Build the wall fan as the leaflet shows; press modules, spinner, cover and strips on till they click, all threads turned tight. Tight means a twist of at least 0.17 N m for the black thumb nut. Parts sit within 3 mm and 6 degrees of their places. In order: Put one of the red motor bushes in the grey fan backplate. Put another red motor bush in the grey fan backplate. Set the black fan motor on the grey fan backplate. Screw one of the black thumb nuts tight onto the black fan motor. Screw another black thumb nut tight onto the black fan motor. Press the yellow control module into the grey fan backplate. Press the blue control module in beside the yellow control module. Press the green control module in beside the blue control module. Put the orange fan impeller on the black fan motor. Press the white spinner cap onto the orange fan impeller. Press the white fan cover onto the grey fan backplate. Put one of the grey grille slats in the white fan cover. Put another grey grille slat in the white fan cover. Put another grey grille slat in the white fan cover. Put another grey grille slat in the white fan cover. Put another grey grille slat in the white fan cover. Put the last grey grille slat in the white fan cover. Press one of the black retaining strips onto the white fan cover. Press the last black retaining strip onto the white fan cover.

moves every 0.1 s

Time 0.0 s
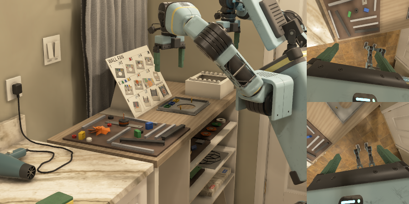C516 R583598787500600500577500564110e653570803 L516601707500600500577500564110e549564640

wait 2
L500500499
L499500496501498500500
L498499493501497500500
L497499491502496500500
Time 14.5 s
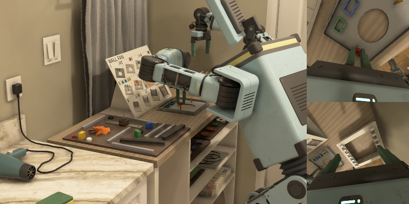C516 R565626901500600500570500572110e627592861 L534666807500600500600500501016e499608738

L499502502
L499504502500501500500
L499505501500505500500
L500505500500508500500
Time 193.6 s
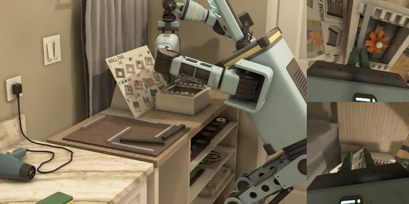C516 R521613897499600500599501489032e594583898 L522648828500600500589500453011e514603752

L500503501
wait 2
L500500500
L499501500501500499500
L499503500502500499500
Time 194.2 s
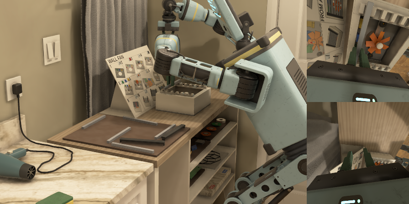C516 R521613897499600500599501489032e594583898 L522649828501600501589500453011e514604752

L500504500503500498500
L500505500503500499500
L500505500
L500504499
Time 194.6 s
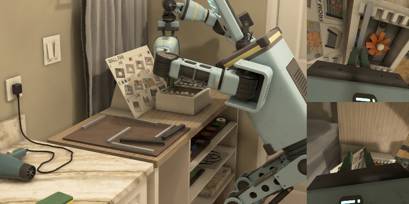C516 R521613897499600500599501489032e594583898 L522651828502600504588500453011e513606750

L499502498
L499502499499500500500
L500502499497500501500
L500503500497500501500
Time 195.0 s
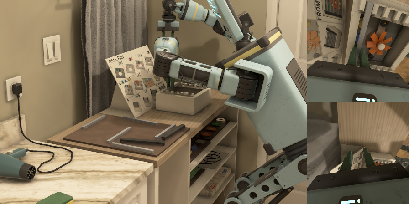C516 R521613897499600500599501489032e594583898 L522652828501600502589500454011e513606750

L500503501498500501500
L500503501498500501500
hold
hold
L500501500
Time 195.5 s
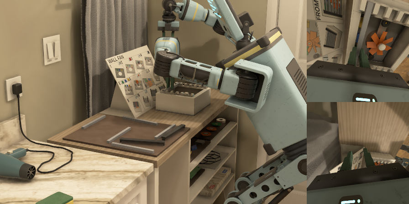C516 R521613897499600500599501489032e594583898 L522652828500600500589500454011e514606752

L500500500500500500510
L500500500500500500504
hold
hold
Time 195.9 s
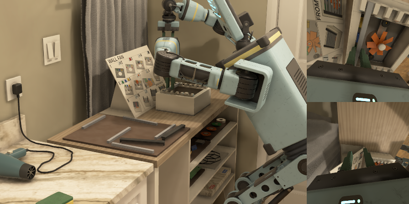C516 R521613897499600500599501489032e594583898 L522652828500600500589500454015e514606752

hold
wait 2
L500491500
L500483499501499500511
L497478493501495500500
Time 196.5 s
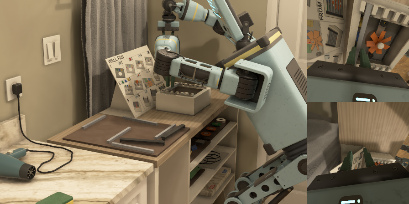C516 R521613897499600500599501489032e594583898 L522649828500600500589500454017e514604751

L492480483500489500500
L485488469500481500500e494490469
L481497459500475499500
L479503455500473499500
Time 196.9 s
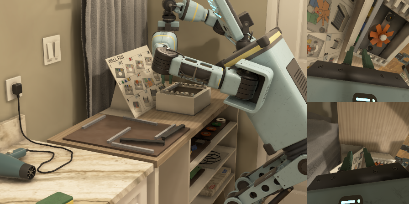C516 R521613897499600500599501489032e594583898 L516643816500600501598500479026e512601739

L479506454499472500500
L479507455499472500500
L479508455499472499500e500504455
L479510455499473499500e503502456
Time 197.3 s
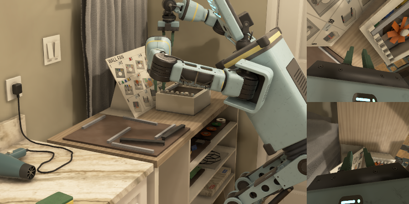C516 R521613897499600500599501489032e594583898 L507646796500600501598500521026e510603719

L479511455499473500500
L480512456500473500500
L480515456500473500500
L480516458499474500500
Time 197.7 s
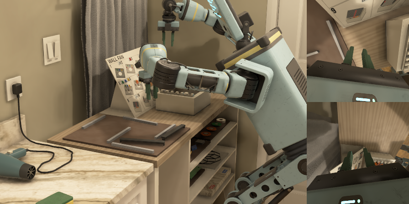C516 R521613897499600500599501489032e594583898 L498652776500600501581499559026e513607701

L482517460499476500500
L485518466499480500500e510507473
L488518473500484500500
L492516483500489500500
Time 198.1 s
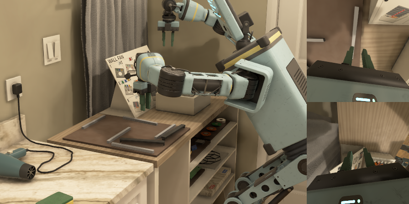C516 R521613897499600500599501489032e594583898 L492659761500600501559500581026e518611688

L496515491500494500500
L498509496
L499503499500499500500
hold
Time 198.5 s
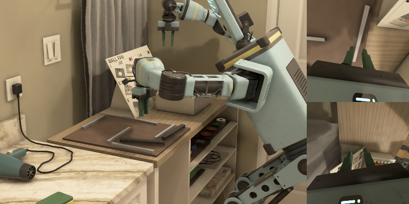C516 R521613897499600500599501489032e594583898 L490663759500600501554499584026e518613686

hold
L500505500
L500510500499501500500
L500513500
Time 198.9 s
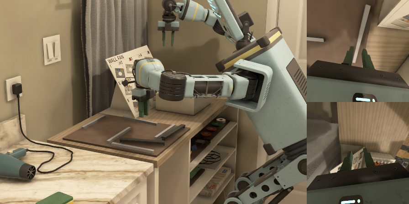C516 R521613897499600500599501489032e594583898 L490666759500600500554500584026e518613687

L499514501
L499513500
L500510500
L501506500
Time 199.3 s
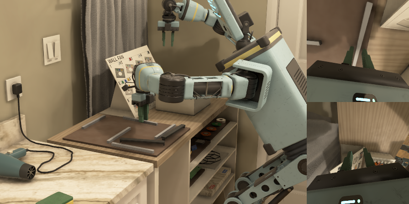C516 R521613897499600500599501489032e594583898 L490671759500600500554500584026e518616687

L500503500
hold
hold
L500500500500500500474
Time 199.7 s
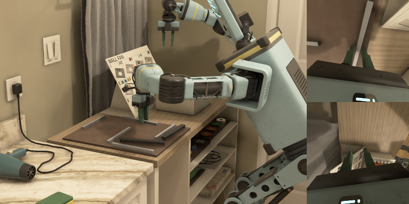C516 R521613897499600500599501489032e594583898 L490672759500600500554500584026e518616687

hold
hold
hold
hold
hold
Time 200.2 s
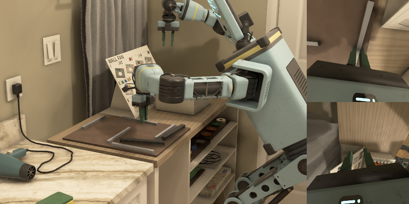C516 R521613897499600500599501489032e594583898 L490672759500600500554500584011e518616687

L500491501
L500481501
Re501500500 L501471502500501500500e501486501
L502464504500503500500e500484504
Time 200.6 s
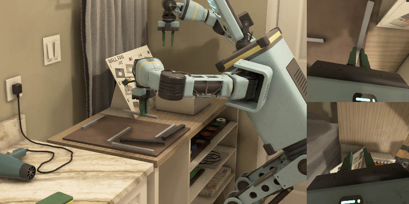C516 R521613897499600500599501489032e594583898 L490662760500600500555500583011e518613687

L505457509500506500500e499481508
L509454515500509500500
L513456523500514500500
L516462530500519500500
